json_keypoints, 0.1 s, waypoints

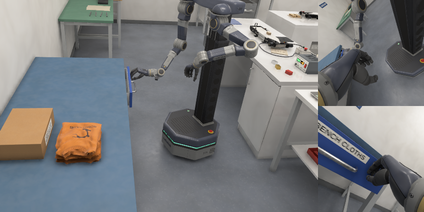R 533 -184 705, 73 -26 -63, 59 -21 78, 3, tips 15 38 125, 21 56 125, 4 56 125, -13 57 122, -27 58 110. L 244 227 852, -1 -4 -100, 12 99 -4, 44, tips 15 -17 124, 21 -76 125, 4 -76 126, -13 -77 122, -27 -79 109. Base. Camera 1380 1735 1727, -43 -74 -52, -88 46 7
{"right": {"points": [444.7, -151.9, 780.5, 525.8, -181.1, 696.1, 539.6, -186.0, 714.4], "thumb": [15.3, 37.8, 124.5], "index": [20.9, 56.3, 125.4], "middle": [3.7, 56.2, 125.4], "ring": [-12.6, 56.9, 121.9], "little": [-27.4, 58.4, 109.6]}, "left": {"points": [244.9, 231.1, 972.2, 247.8, 258.4, 851.0, 240.0, 195.0, 853.5], "thumb": [15.1, -17.1, 124.4], "index": [20.9, -76.0, 125.4], "middle": [4.3, -76.1, 125.7], "ring": [-12.9, -76.8, 121.6], "little": [-27.2, -79.2, 109.5]}, "base": [0.0, 0.0, 0.000]}

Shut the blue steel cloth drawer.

{"right": {"points": [452.0, -157.7, 781.4, 532.2, -185.5, 695.6, 547.3, -190.7, 715.1], "thumb": [15.4, 37.6, 124.6], "index": [20.8, 55.8, 125.4], "middle": [3.5, 59.5, 126.6], "ring": [-12.6, 57.5, 121.9], "little": [-27.5, 58.4, 109.6]}, "left": {"points": [244.5, 231.9, 972.1, 248.0, 258.6, 850.9, 239.5, 195.1, 853.6], "thumb": [15.0, -17.0, 124.4], "index": [20.5, -76.0, 125.8], "middle": [4.4, -76.0, 125.7], "ring": [-12.9, -76.6, 121.6], "little": [-27.1, -79.1, 109.5]}, "base": [-0.8, 0.4, 0.000]}
